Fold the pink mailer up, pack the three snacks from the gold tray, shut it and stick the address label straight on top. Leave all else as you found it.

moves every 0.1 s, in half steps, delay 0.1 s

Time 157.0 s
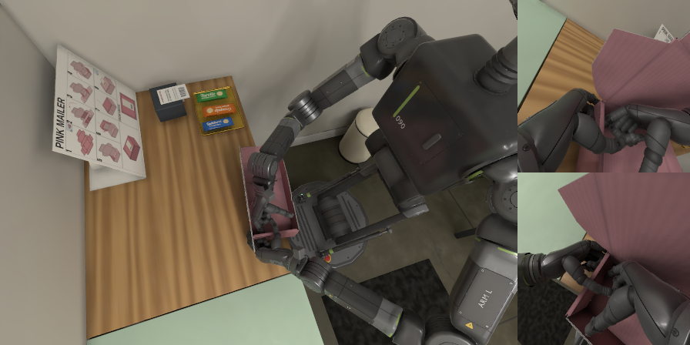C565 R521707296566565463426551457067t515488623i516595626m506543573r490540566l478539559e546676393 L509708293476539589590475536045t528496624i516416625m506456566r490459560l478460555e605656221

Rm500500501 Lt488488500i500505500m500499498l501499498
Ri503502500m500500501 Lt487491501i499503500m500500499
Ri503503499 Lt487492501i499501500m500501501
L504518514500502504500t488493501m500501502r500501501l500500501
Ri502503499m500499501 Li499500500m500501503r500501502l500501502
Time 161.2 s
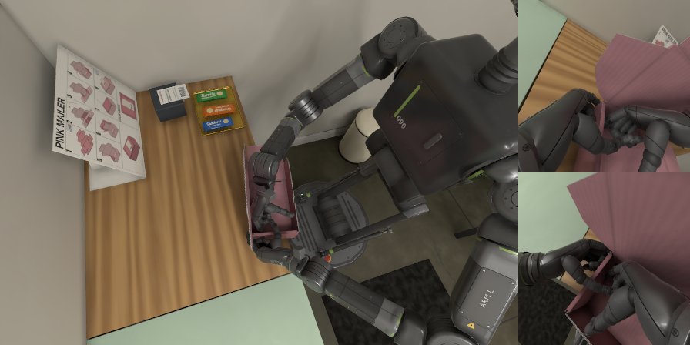C565 R521706297566566463425551458068t515488623i514597625m506544575r490540566l478539559e546676393 L509707293476540588590474536045t518495624i515412626m506457574r490460566l478461560e605656221

Rm500498498 Lt475490496
hold
Ri507496502
hold
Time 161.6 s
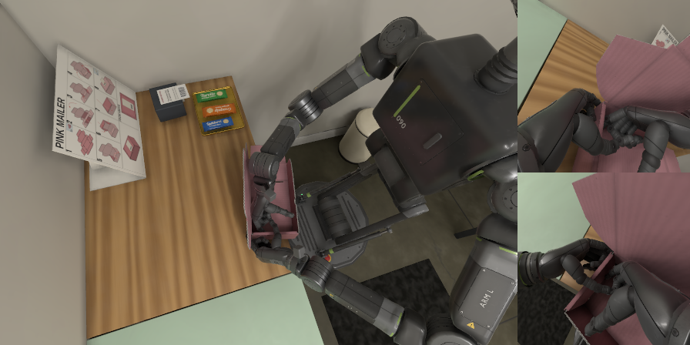C565 R521706297566566463425551458068t515488623i514597626m506543573r490540566l478539559e546676393 L508706293475540588589474537046t516495624i515412626m505456575r490460566l478461560e605656222

L506528514
Ri508496501m500500501 Lt477490497m501497511
Lt477490497
Ri508497501 Lt477490497m501498511
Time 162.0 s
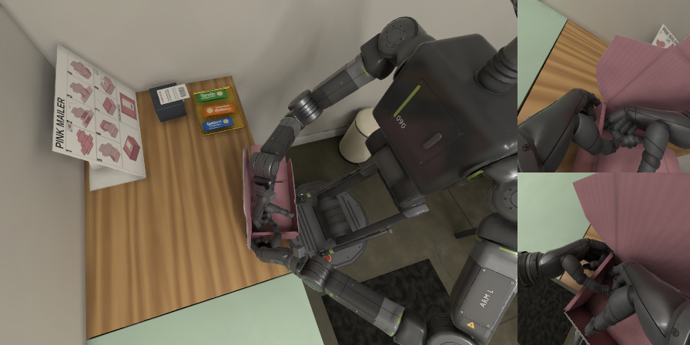C565 R521706297566566464425551458067t515488623i514596626m506543573r490540566l478539559e546676393 L508706293475541588589474537045t516494624i515412626m507456575r490460566l478461560e605656222

hold
Ri508497501m500501502 Lt478490497m499498510
Li500500499
Ri509497502 Lm499499509
Lt479490497
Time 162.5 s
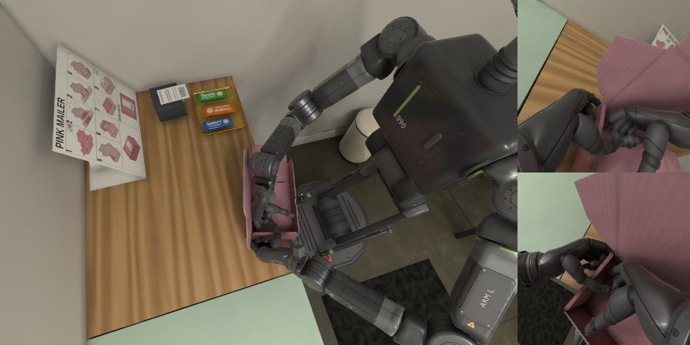C565 R521706297566566464425552458067t515488623i515596626m506543574r490540566l478539559e546676393 L508706293475541588589474537045t516494624i515412625m507456576r490460566l478461560e605656222

Ri509497501 Lm499499508
hold
Ri509498501 Lt480490497m499500507
Ri509496502m500500502 Lm499500507
